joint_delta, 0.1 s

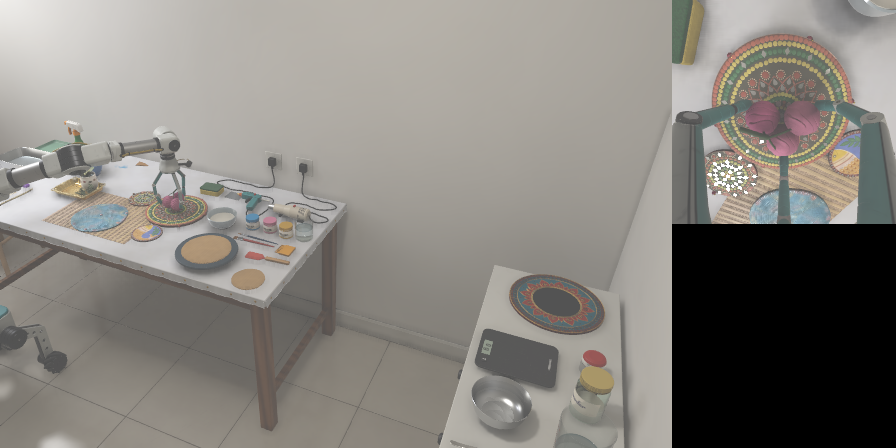R joints -33 124 24 40 -52 85 -31, 649 -661 9, 0 0 -100, -100 -2 0, 107, tips 0 -62 200, 51 29 199, -50 29 199. Torso joints 121. Base. Camera -947 -2112 1160, 78 34 -52, 41 -91 1

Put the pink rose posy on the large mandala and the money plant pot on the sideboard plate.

R492495501511502485505485t500503500i495497500m505498500 B500500500
